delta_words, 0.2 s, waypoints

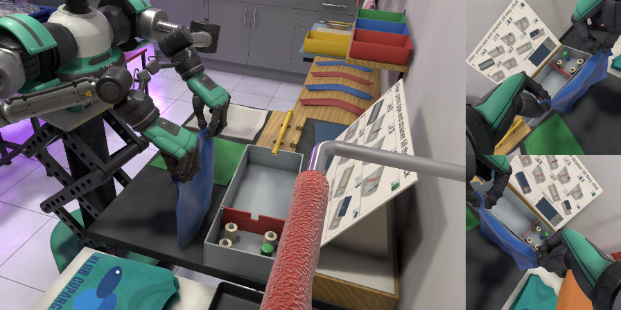R -87 462 596, 0 100 0, 100 0 -9, 3, tips 16 35 126, 25 52 126, 7 53 127, -10 43 56, -22 42 51. L -36 459 763, 0 100 -1, -85 1 52, 2, tips 15 -35 125, 24 -52 126, 7 -52 127, -10 -43 56, -22 -42 51. Base. Camera 664, 3 57 82, 100 -4 0

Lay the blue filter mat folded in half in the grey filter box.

R left 17 down 15 away 6 tipaway 0 close 3t501521493i496490496m499490495r500500500l501499501 L left 17 down 15 away 5 tipaway 0 close 2t501481493i498508497m499509494r500500500l500500500 B500500500
